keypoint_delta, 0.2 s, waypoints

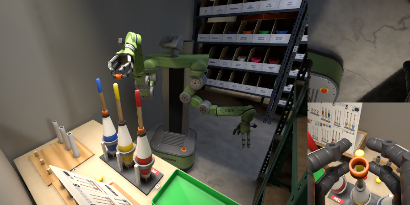R -170 186 674, -22 44 -87, -97 0 24, 20, tips 18 -18 146, 18 18 146, -18 19 147, -18 -20 147. L 636 828 932, 0 100 0, 1 0 -100, 126, tips 18 74 147, 18 -74 147, -18 -74 147, -18 74 147. Base. Camera 1341, -2 45 89, 100 5 0

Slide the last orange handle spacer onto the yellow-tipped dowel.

R496500486504499500496499502t500500500i500500500m500487496r500512496 L500500500500500500500500500 B500500500
